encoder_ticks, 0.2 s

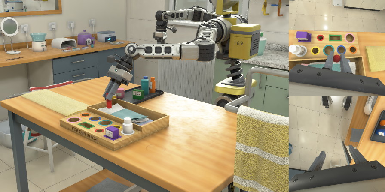R joints 100 10 -92 86 -80 89 -121, 429 25 182, 0 1 -100, -31 95 1, 75. L joints 103 118 -102 88 61 -62 -135, 218 763 130, 21 53 -82, 93 -37 0, 21. Torso joints 436. Base. Camera -644 1752 553, 54 -78 -31, -82 -57 1
3181,2157,997,3030,1133,3066,668,75,3215,3387,885,3046,2737,1339,514,21,436,0,0,2048

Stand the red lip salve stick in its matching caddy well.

3185,2157,1000,3028,1137,3071,667,75,3213,3349,889,2941,2735,1337,528,18,433,0,0,2048
